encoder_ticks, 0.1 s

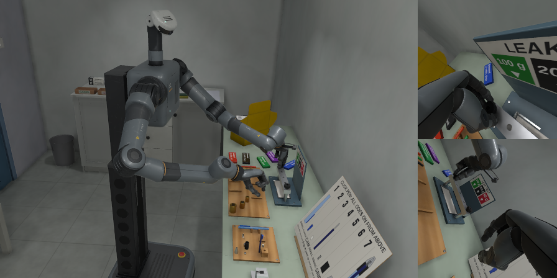R joints 0 62 -36 112 -7 -16 37, 555 -237 150, 53 -4 -85, 67 64 39, 8, tips 16 29 124, 25 63 125, 6 44 75, -13 40 67. L joints 47 4 -41 49 0 -96 111, 660 125 95, 0 -1 -100, -31 -95 0, 22, tips 17 -24 124, 25 -63 125, 6 -63 125, -13 -40 67. Torso joints 810. Base. Camera 488 -1420 897, -12 90 -41, 99 15 4
2046,2753,1638,3321,1967,1866,2473,8,16,29,124,25,63,125,6,44,75,-13,40,67,2584,2090,1587,2601,2046,960,3312,22,17,-24,124,25,-63,125,6,-63,125,-13,-40,67,810,0,0,2048

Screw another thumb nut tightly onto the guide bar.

2044,2753,1639,3322,1966,1867,2473,8,16,29,123,25,63,125,6,44,75,-13,40,67,2584,2089,1587,2601,2046,959,3313,4,20,-54,114,24,-49,120,6,-50,119,-13,-40,64,810,0,0,2048
